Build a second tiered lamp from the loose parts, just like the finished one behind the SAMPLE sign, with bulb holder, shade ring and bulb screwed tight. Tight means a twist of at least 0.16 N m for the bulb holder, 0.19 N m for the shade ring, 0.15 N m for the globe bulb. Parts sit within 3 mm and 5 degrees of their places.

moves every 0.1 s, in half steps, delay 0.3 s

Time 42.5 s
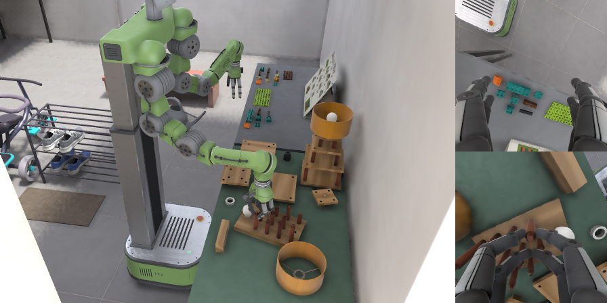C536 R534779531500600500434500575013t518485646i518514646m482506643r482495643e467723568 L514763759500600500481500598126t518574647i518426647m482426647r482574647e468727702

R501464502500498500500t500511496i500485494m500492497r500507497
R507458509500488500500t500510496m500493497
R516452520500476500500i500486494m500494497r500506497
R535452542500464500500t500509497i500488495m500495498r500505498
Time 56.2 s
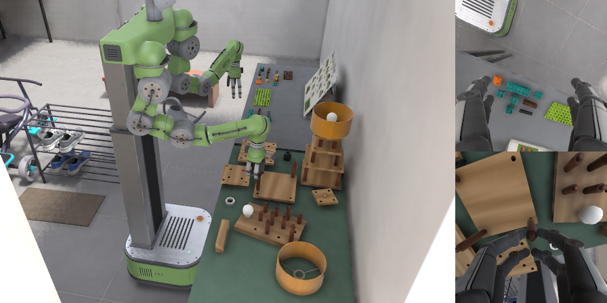C536 R533775584500600500456500410015t518486647i518516647m482508645r482489645e457723585 L514763759500600500481500598126t518574647i518426647m482426647r482574647e468727702

R498512499m500499500
hold
Ri500496499m500501500r500499500
Rt500503499r500498500
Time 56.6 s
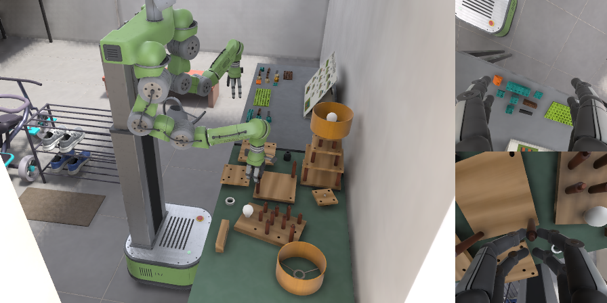C536 R533780584500600500456500410014t518486647i518516646m482509645r482488645e456724585 L514763759500600500481500598126t518574647i518426647m482426647r482574647e468727702

Rt500502499i500497499m500502501r500497501
Rm500502501
Ri500498499
Rt500501500i500499500m500500499r500501500
Rt500499500i500501500r500501499
Ri500501500m500501499r500500499
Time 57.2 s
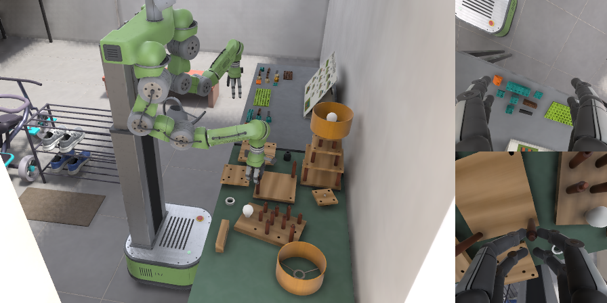C536 R533780584500600500456500410016t518486647i518517647m482510645r482487646e456725585 L514763759500600500481500598126t518574647i518426647m482426647r482574647e468727702

Rt500498500i500502500m500502500r500498500
Rt500497500i500503500m500503500r500497500
Rt500493500i500506500m500507501r500493501
Ri500504500m500509501
Ri500501500r500495501
Rm500505501
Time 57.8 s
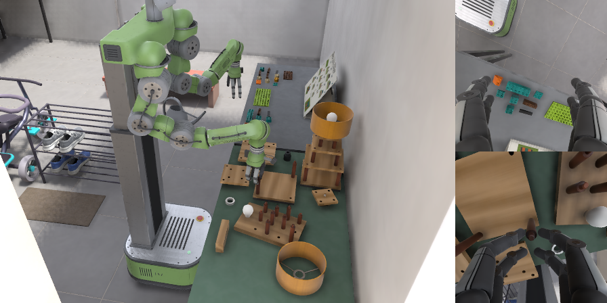C536 R533780584500600500456500410024t518481647i518521647m482514645r482484646e456725585 L514763759500600500481500598126t518574647i518426647m482426647r482574647e468727702

hold
Rr500499500
Rr500499500
Rr500499500
R498498499
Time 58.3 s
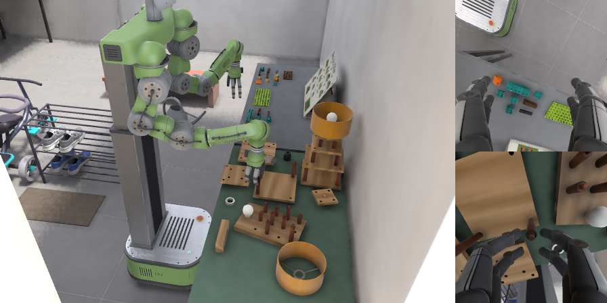C536 R533780584500600500456500410029t518478647i518522647m482521647r482479646e456725585 L514763759500600500481500598126t518574647i518426647m482426647r482574647e468727702

R498488499
R498476499
R499466498
R499460496500502500500
R499458488500508500500
R497462474500518500500
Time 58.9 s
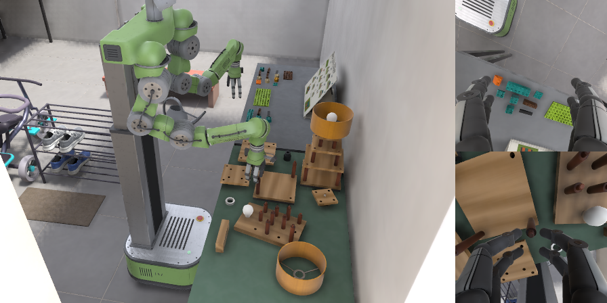C536 R533776584500600500456500410029t518478647i518522647m482521647r482478647e457723585 L514763759500600500481500598126t518574647i518426647m482426647r482574647e468727702

R496470449500536500500
R494476429501552502500
R494480406500568500500
R492486392500580500500
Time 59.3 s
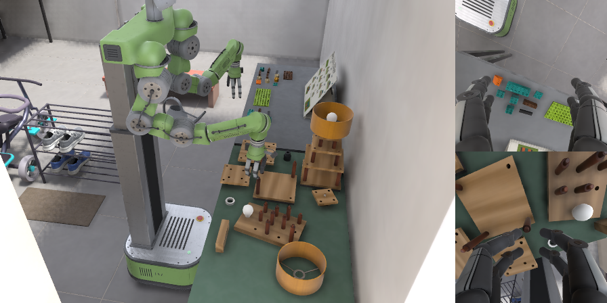C536 R533768578500600500444500417029t518478647i518522647m482521647r482478647e457720584 L514763759500600500481500598126t518574647i518426647m482426647r482574647e468727702

R493490386500584500500
R493488386500584500500
R493488386498584501500
R493488386498584501500
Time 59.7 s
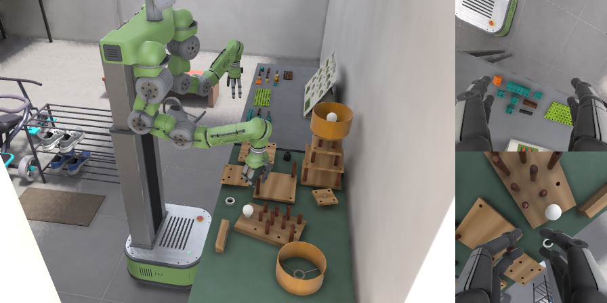C536 R532765558500600501409501458029t518478647i518522647m482521647r482478647e460720578 L514763759500600500481500598126t518574647i518426647m482426647r482574647e468727702

R493490386498584501500
R491488386498584501500
R491488388498582501500
R492488392498580501500
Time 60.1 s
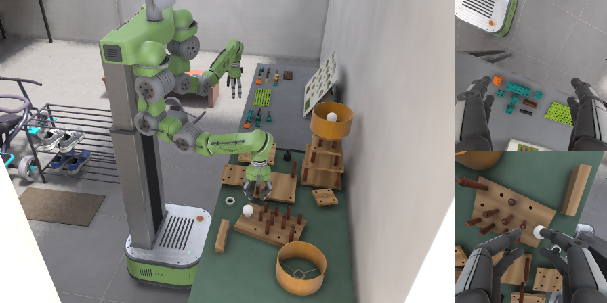C536 R531763534500600501402500518029t518478647i518522647m482521647r482478647e465719569 L514763759500600500481500598126t518574647i518426647m482426647r482574647e468727702

R494490406498570501500
R496492426498554499500
R496494449498538499500
R496494470498522499500
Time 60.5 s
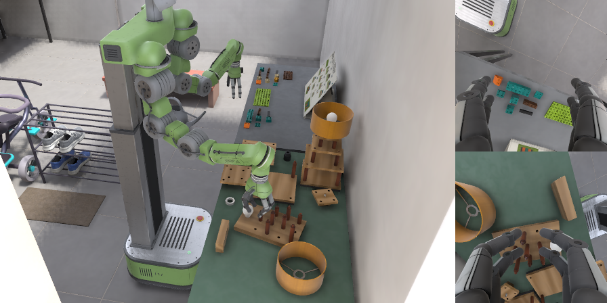C536 R530761512499600501426499568029t518478647i518522647m482521647r482478647e471717557 L514763759500600500481500598126t518574647i518426647m482426647r482574647e468727702

R497496488498510501500
hold
hold
R498500501499500498500 B500500501
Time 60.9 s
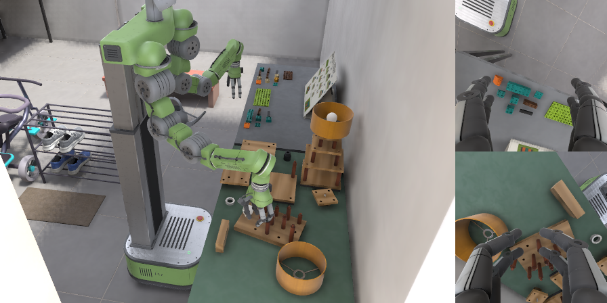C536 R529760504500600500441500581029t518478647i518522647m482521647r482478647e472717553 L514763759500600500481500598126t518574647i518426647m482426647r482574647e468727702

B500498509
B499494524
B499489542
B499486556
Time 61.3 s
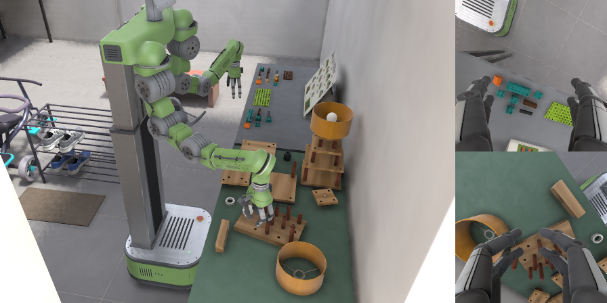C536 R530760505500600500441500580029t518478647i518522647m482521647r482478647e473717553 L513763759500600500480500598126t518574647i518426647m482426647r482574647e468727702

B499483565
R499500498 B498482569
B498483567
B499486560
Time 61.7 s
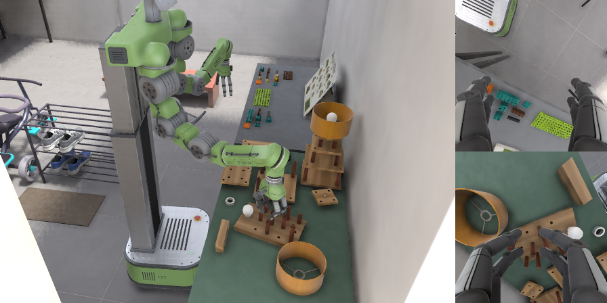C536 R547760517500600500429500571029t518478647i518522647m482521647r482478647e483717556 L492763766500600500466500594126t518574647i518426647m482426647r482574647e456727703

B499488548
B499492532
R498498501 B500496515
hold
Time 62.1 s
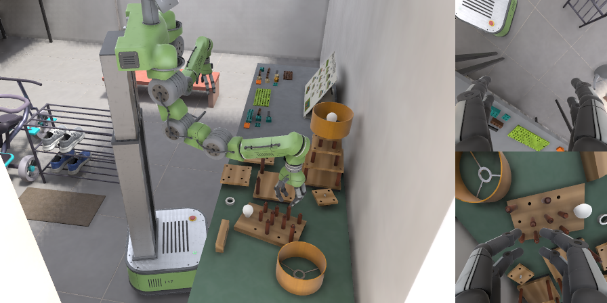C536 R565760534500600500418500557029t518478647i518522647m482521647r482478647e495717562 L468763769500600500450500587126t518574647i518426647m482426647r482574647e443727701

hold
hold
hold
hold
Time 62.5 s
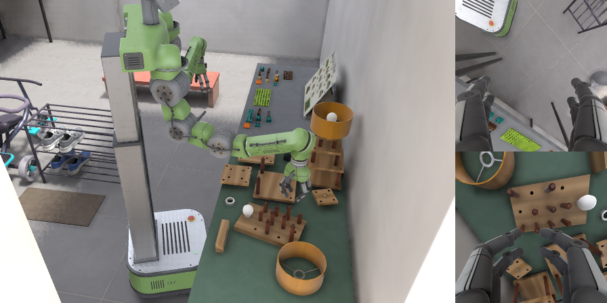C536 R567760537500600500417500555029t518478647i518522647m482521647r482478647e497717563 L464763770500600500448500585126t518574647i518426647m482426647r482574647e441727701

R497504488
R497510476
R500520454
R501530437
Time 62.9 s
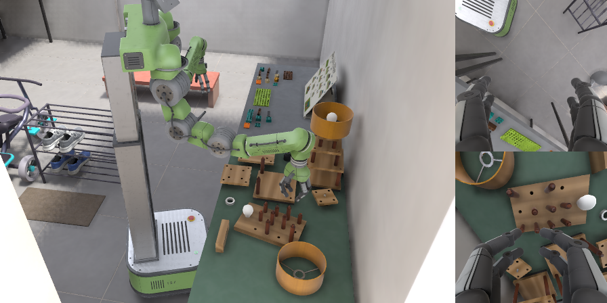C536 R567761536500600500417500555029t518478647i518522647m482521647r482478647e497717562 L464763770500600500448500585126t518574647i518426647m482426647r482574647e441727701

R500536425
R498534428
R497524445
R497514466
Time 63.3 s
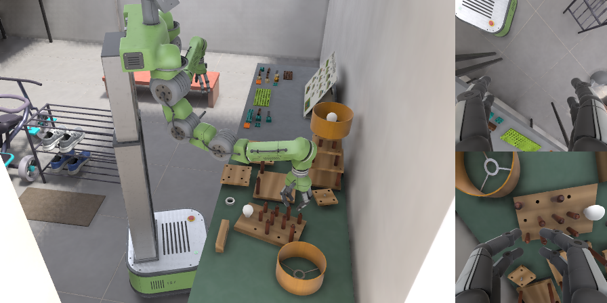C536 R567766524500600500417500555029t518478647i518522647m482521647r482478647e499718557 L464763770500600500448500585126t518574647i518426647m482426647r482574647e441727701

R498504484
R499500496
hold
hold
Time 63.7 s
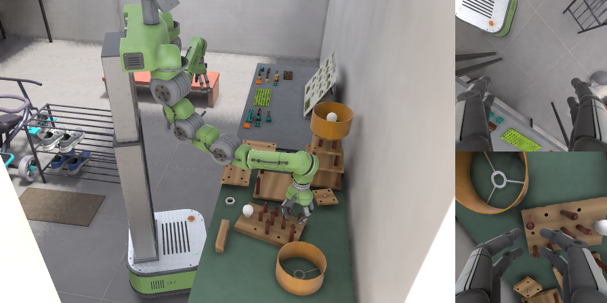C536 R567770516500600500417500555029t518478647i518522647m482521647r482478647e500718552 L464763769500600500448500585126t518574647i518426647m482426647r482574647e441727701

R498510501
R498524499
R498536501
R498540501
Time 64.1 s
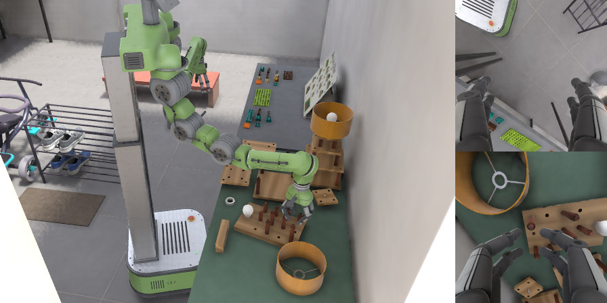C536 R567771516500600500417500555029t518478647i518522647m482521647r482478647e500718553 L464763770500600500448500585126t518574647i518426647m482426647r482574647e441727701

R498534501
R498524501
hold
R498502501
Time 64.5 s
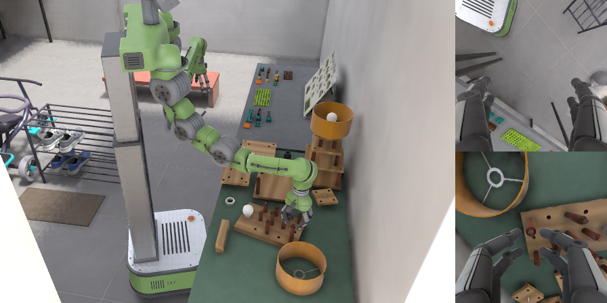C536 R567779516500600500417500555029t518478647i518522647m482521647r482478647e500721553 L464763769500600500448500585126t518574647i518426647m482426647r482574647e441727701

hold
hold
R498500499t500506499i500495500m500495500r500505500
R498502499
Rt500506500i500495500m500495500r500505500
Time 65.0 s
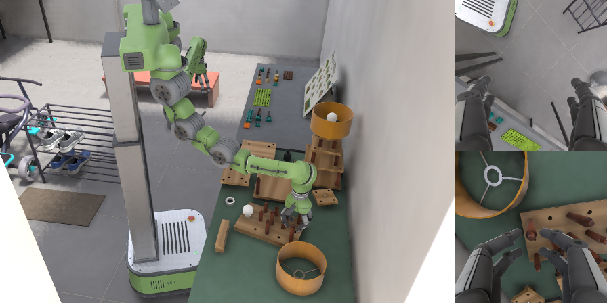C536 R567780516500600500417500555028t518478647i518522647m482521647r482478647e500721553 L464763770500600500448500585126t518574647i518426647m482426647r482574647e441727701

Rt500501500i500498500m500498500r500501500
R498498501t500504499i500493498m500493498r500507498
Rt500506498i500490497m500491497r500509497
hold
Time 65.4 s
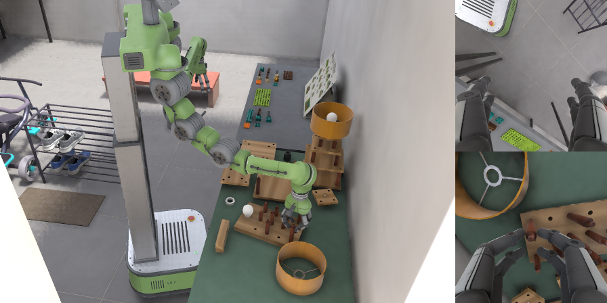C536 R567781516500600500417500555017t518484647i518517647m482516647r482483647e499722553 L464763770500600500448500585126t518574647i518426647m482426647r482574647e441727701

Rt500506498
Rm500498499
R498496501m500499500
R498488501
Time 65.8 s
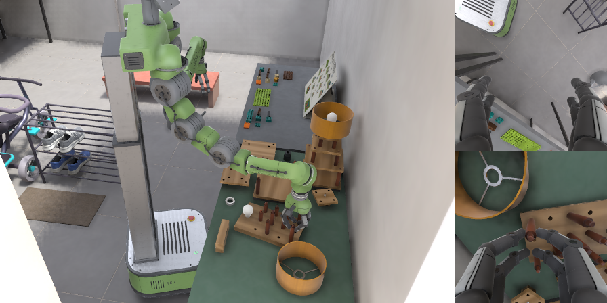C536 R567781516500600500417500555014t518485646i518515646m482508644r482492644e499722553 L464763770500600500448500585126t518574647i518426647m482426647r482574647e441727701

R498480501t500505498i500493497
R498472501i500494498m500501501r500499501
R498468501t500504499
R499464502
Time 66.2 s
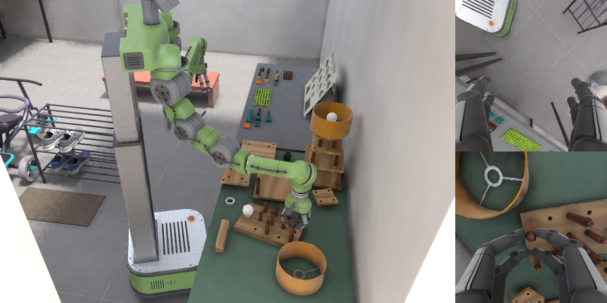C536 R567779516500600500417500555014t518485646i518515646m482507644r482492644e499721553 L464763769500600500448500585126t518574647i518426647m482426647r482574647e441727701

R500462508i500495498m500501500r500499500
R505456526t500503499i500496499m500502501
R512452549i500497499m500503501r500497501
R520454578t500502499m500503501
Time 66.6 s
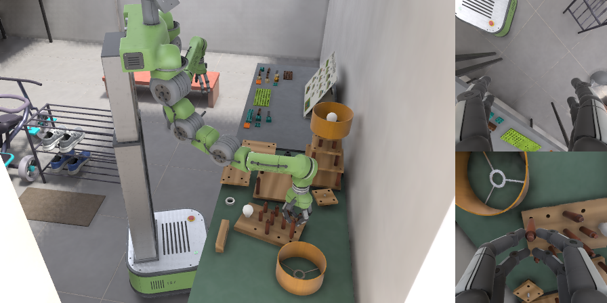C536 R567772516500600500417501555014t518485647i518515646m482509645r482491645e500719553 L464763769500600500448500585126t518574647i518426647m482426647r482574647e441727701

R526462601i500497499r500497501
R530474614
R529484617t500503499i500496499m500499500r500501500
R521496619t500505499i500494498m500497499r500503499
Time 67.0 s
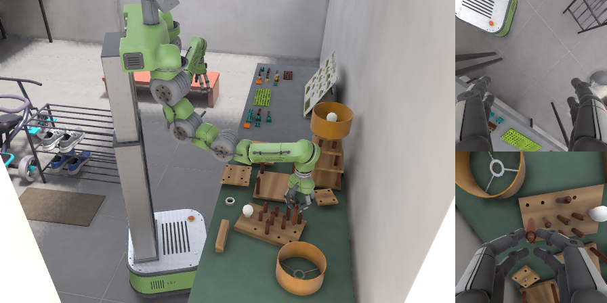C536 R572763531501600500417501555015t518485646i518516647m482511646r482488645e501717559 L464763769500600500448500585126t518574647i518426647m482426647r482574647e441727701

R513504619t500505498i500493497m500496498r500504498
R502516618i500492498r500503499
R495526614t500504499i500494498m500499500r500501500
R491536594i500495499m500501501r500499501
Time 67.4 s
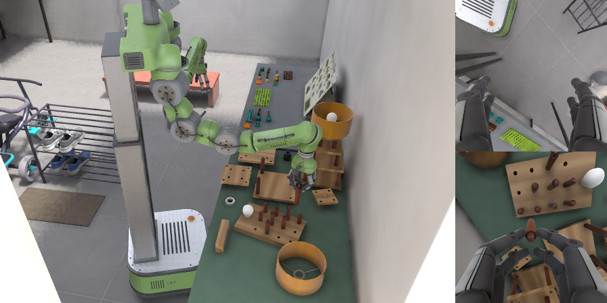C536 R577762559500600499417501555014t518485646i518515646m482509644r482490644e503717570 L464763770500600500448500585126t518574647i518426647m482426647r482574647e441727701

R493542571
R494540539t500503499m500502501
R498532515i500496499m500502501r500498501
R498518501t500502499i500497499m500503501r500497501
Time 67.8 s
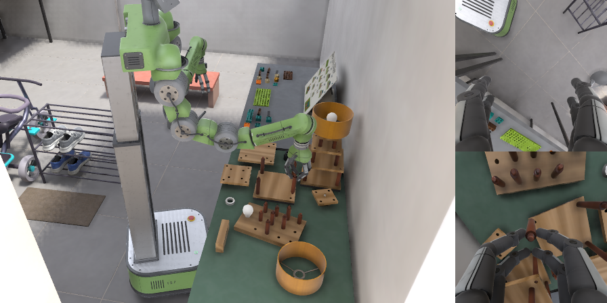C536 R576769576500600499417500555014t518485647i518516647m482509645r482490645e500723578 L464763770500600500448500585126t518574647i518426647m482426647r482574647e441727701

hold
Rt500501499m500502500
Ri500498499m500502500r500498500
R499500498
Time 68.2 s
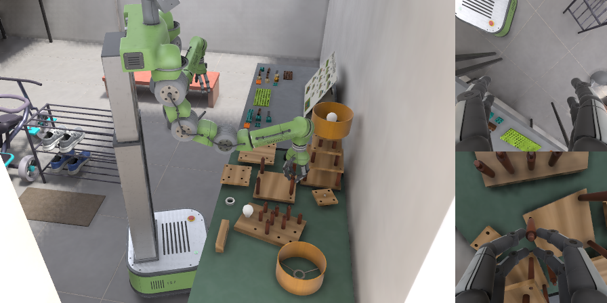C536 R576773578500600500417500555015t518485647i518516647m482512646r482488646e500725579 L464763770500600500448500585126t518574647i518426647m482426647r482574647e441727701

R499510498t500503500i500496499m500499500r500501500
R500520500t500506498i500492497m500495498r500505498
R498524501t500507498i500490497m500493498r500507498
R499520498t500505498i500492498m500496499r500504499
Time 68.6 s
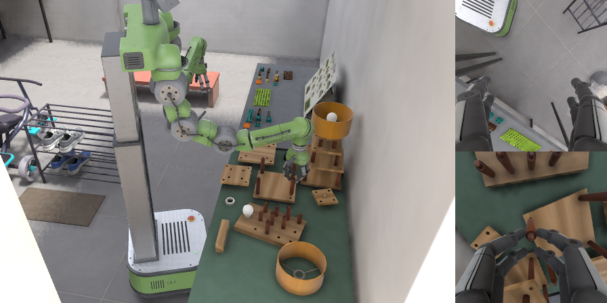C536 R576774578500600500417500555015t518485647i518516647m482513646r482487646e500725579 L464763770500600500448500585126t518574647i518426647m482426647r482574647e441727701

R498518499i500494498m500500501r500500501
R498514499t500503499i500495498m500503501r500497501
R498508499t500502499i500496499m500503501r500497501
Ri500497499m500503501r500497501
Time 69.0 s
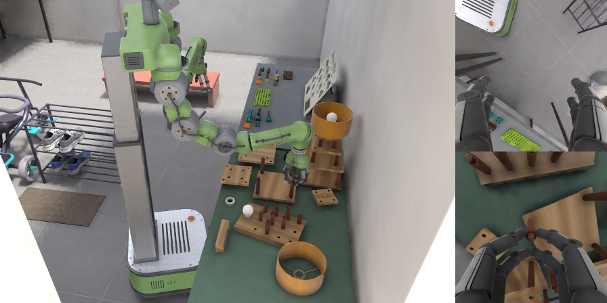C536 R576779578500600500417500555014t518485647i518515647m482508645r482492645e499727579 L464763770500600500448500585126t518574647i518426647m482426647r482574647e441727701

Rm500503501
Rr500498500
Rt500501500i500498499m500501500r500499500 L499498498t500497500i500503500m500503500r500497500
Ri500499500m500499500 L508500492500502500500t500492500i500509500m500509500r500491500
Rt500499500i500501500 L520502484500504500500t500488500i500512500m500512500r500488500
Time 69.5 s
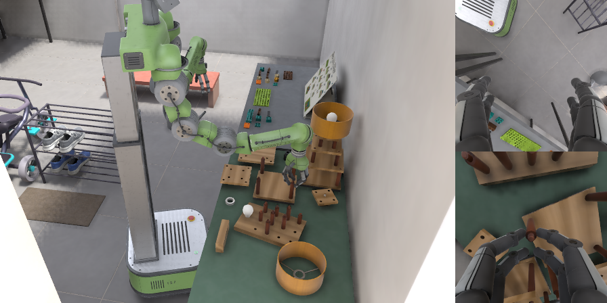C536 R576780578500600500417500555015t518485647i518516647m482512646r482488646e499727579 L464763770500600500448500585126t518574647i518426647m482426647r482574647e441727701

Rt500499500m500501500e502502499 L541506470500508500500t500490500i500511500m500511500r500489500e507496481
Rt500498500i500502500m500502500r500498500 L562508453500512500500t500492500i500511500m500511500r500489500e509494474
Rt500497500i500503500m500503500r500497500 L584512437500516500500t500494500i500511500m500511500r500489500
R499496498t500494500i500506500m500508500r500493500 L600514428499520498500t500495500i500511500m500511500r500489500
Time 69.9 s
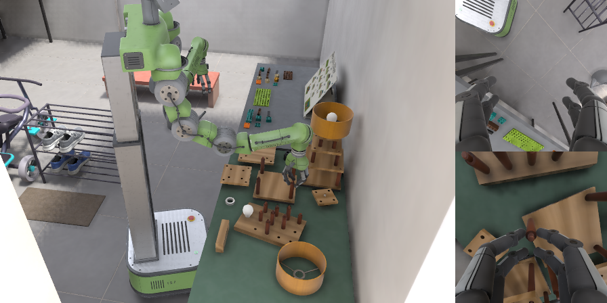C536 R576780578500600500417500555017t518484647i518517647m482512646r482488646e499728579 L469764767500600500450500587107t518562647i518438647m482438647r482562647e442727699

R498486501t500490500i500510500m500513501r500487501 L604516421499522498500t500494500i500511500m500511500r500489500
R498474501t500486500i500514500m500517501r500483501 L602516413499520498500t500493500i500504500m500504500r500496500
R498462501t500484499i500516499m500519500r500481500 L596516404499520498500t500492500i500504500m500504500r500496500
R496456501t500484499i500516499m500518499r500482500 L590514400499522498500t500491500i500504500m500504500r500496500
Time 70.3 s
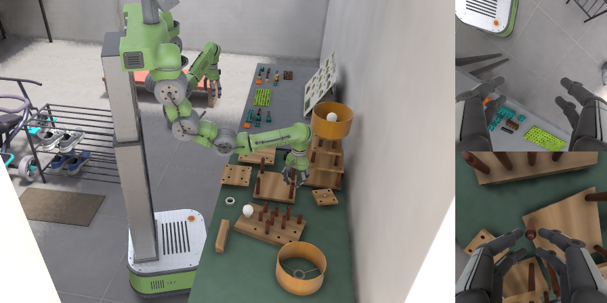C536 R576779578500600500417500555030t518477647i518523647m482519646r482481646e499727579 L488767753499600501462499593087t518554647i518452647m482452647r482549647e445729693

R492458517501488502500t500490500m500513500 L582512394498522499500t500500499i500507500m500507500r500493500
R488466537501472502500m500507500 L576512387498520499500t500492500i500520498m500520498r500480498
R483476565500452500500 L569514383498520499500t500499500i500500499m500500499r500500499
R477484589500434500500 L562514381497522497500t500497500i500495500m500495500r500505500
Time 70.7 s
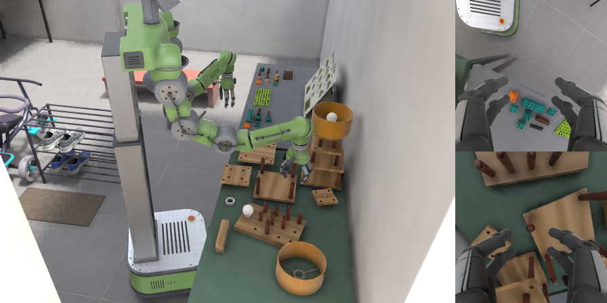C536 R575771579500600500415500553066t518458646i518540646m482540646r482460647e500724580 L507770732499600501476499597072t518546647i518457647m482457647r482543647e449732688

R475496611500420500500 L554516377497522497500
R475504619500412500500 L543518373498522499500
R483516623501410502500 L526524370498520499500
R491524621501410502500 L507528369498520499500
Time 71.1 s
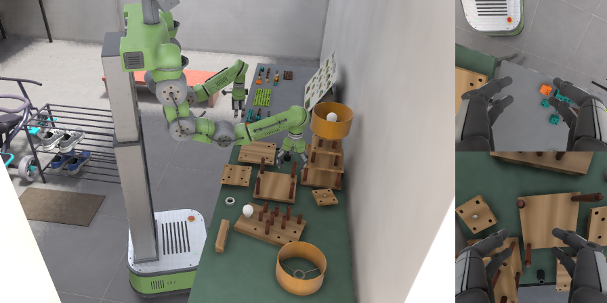C536 R571768600501600499400501504070t518457647i518543646m482543647r482458647e497723586 L522774704499600501493499600068t518543647i518458647m482458647r482542647e452735683

R499532621502410499500 L479534373498522499500
R502536618502410499500 L457536385498522499500
R502538618502410499500 L446534403498518499500
R502540612504412499500 L450528425498514499500
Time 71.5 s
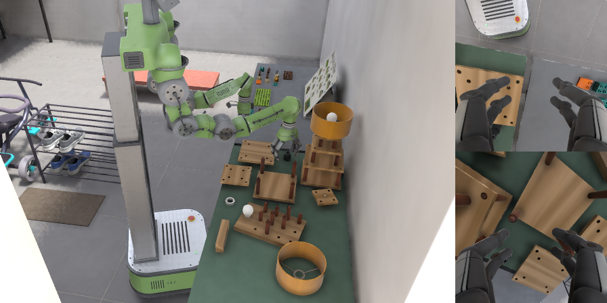C536 R570774625499600499419499442070t518457647i518543646m482543647r482458646e498721597 L522781678500600501508499600069t518543647i518457647m482457647r482543647e449739678

R504540596504424499500 L463520448498510501500
R505538576503438497500 L476514467498506501500
R503532547503458497500 L489506482
R500524523501474498500 L496502493498502501500
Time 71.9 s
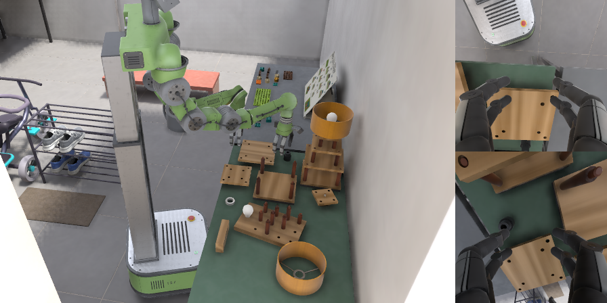C536 R571782647499600499465499406070t518457647i518543646m482543647r482458647e503717609 L513786664500600501518499598069t518543647i518457647m482457647r482543647e440743676

R500512506501488498500
hold
R499500498502500499500
hold
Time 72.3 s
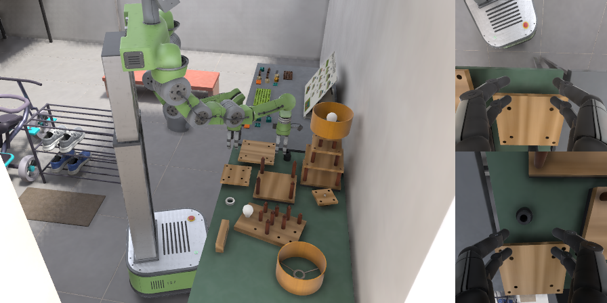C536 R571787652500600499482499402070t518457647i518543646m482543647r482458647e505715613 L512787662500600500519500598069t518543647i518457647m482457647r482543647e439743676

R499498498
hold
hold
hold
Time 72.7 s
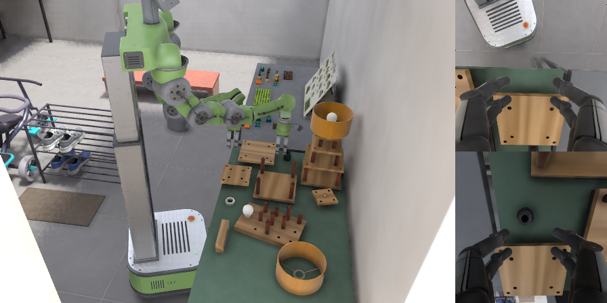C536 R571787652500600500482500402070t518457647i518543646m482543647r482458646e505715613 L512787663500600500519500598069t518543647i518457647m482457647r482543647e439743676

R497498497
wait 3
R501506496 L500508500
R504518493 L502520499
R502532493 L502534499
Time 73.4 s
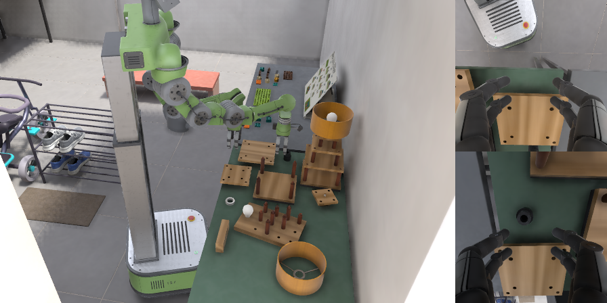C536 R571787651500600500482500402070t518457647i518543646m482543647r482458646e505716613 L512787663500600500519500598069t518543647i518457647m482457647r482543647e439743676

R501540496 L500540500
R499538496 L498536501
R499526496 L498526501
R496512499 L502514499
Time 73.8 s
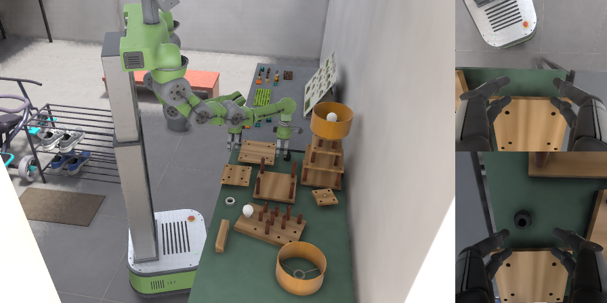C536 R572793651499600500482500402070t518457647i518543646m482543647r482458647e506716613 L513793663500600500519500598069t518543647i518457647m482457647r482543647e439745676

R492504500 L505504496
R490498501 L507500496
R487498499 L508498498
R488498501 L508498498
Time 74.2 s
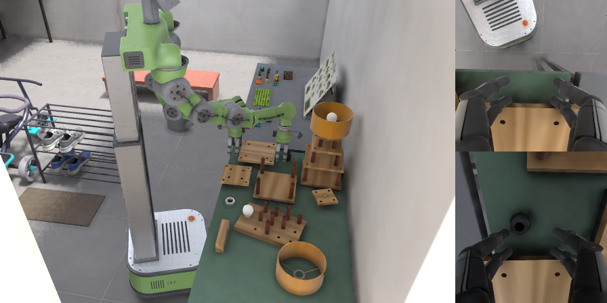C536 R572797651500600500481500402070t518457647i518543646m482543647r482458647e506717613 L514797663500600500519500598069t518543647i518457647m482457647r482543647e439746676

R490498501 L508498498
R490500501
R490500501
R492492500 L504486499
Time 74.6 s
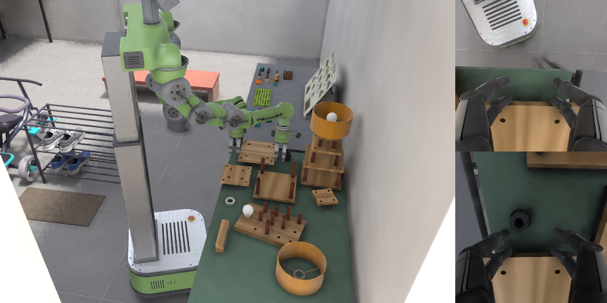C536 R570796651501600500481500402070t518457647i518543646m482543647r482457647e505718612 L515797662499600500519500598069t518543647i518457647m482457647r482543647e440746676

R492480500501502502500r500499500 L506474500
R490462494501508502500 L507458504499508498500
R487450485501514502500 L507446509499514498500m500499500r500501500
R485442477501522502500m500501500 L511436516501524498500
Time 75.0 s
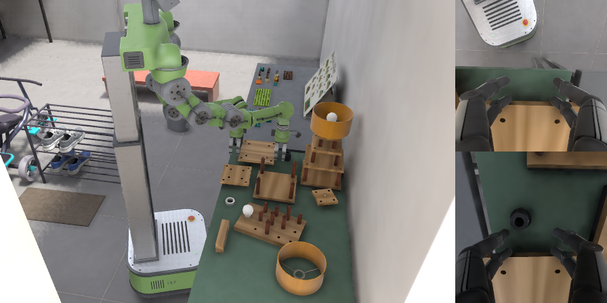C536 R571794651501600500481500402070t518457647i518543646m482543647r482457647e504718612 L515795662499600500519500598069t518543647i518457647m482457647r482543647e440745676

R483442468501530502500 L514436519502530499500
R481444462501534502500 L518436518500534500500
R482444459499534502500 L520438513500534500500
R483446455499534504500 L525438507500534500500
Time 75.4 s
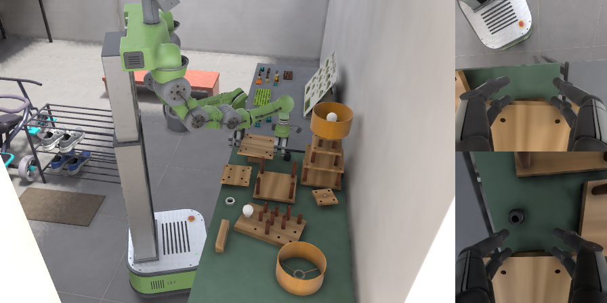C536 R569783646501600500467501406070t518457647i518543646m482543647r482457647e501720608 L516784666500600500533500594069t518543647i518457647m482457647r482543647e442742676

R483448449501534504500 L527444499500534500500
R483458440501534502500 L530452487499536498500
R485466432499534502500 L533462476499536498500
R486478427499534502500 L536474467499534498500
